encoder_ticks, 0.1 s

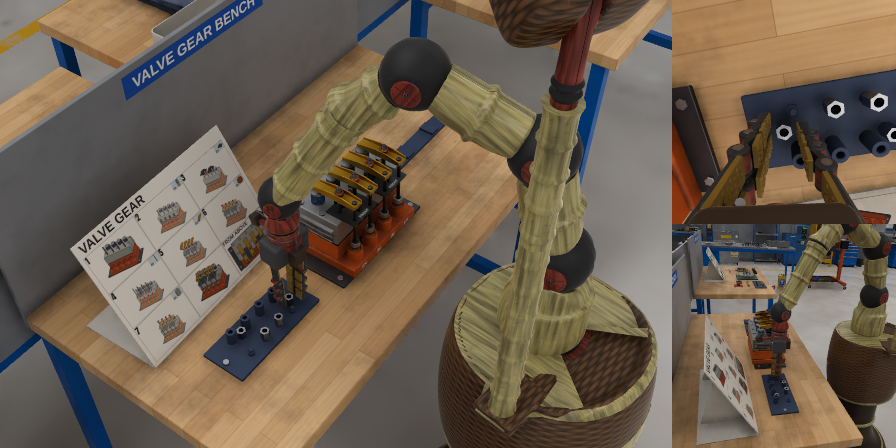R joints -26 13 41 95 0 30 -156, 490 220 40, 0 0 -100, -3 100 0, 29. Torso joints 190. Base. Camera -424 941 1451, 50 -47 -72, -70 -71 -2
1758,2200,2518,3126,2048,2392,271,29,190,0,0,2048

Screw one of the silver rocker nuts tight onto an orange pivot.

1758,2200,2517,3125,2047,2392,271,9,190,0,0,2048
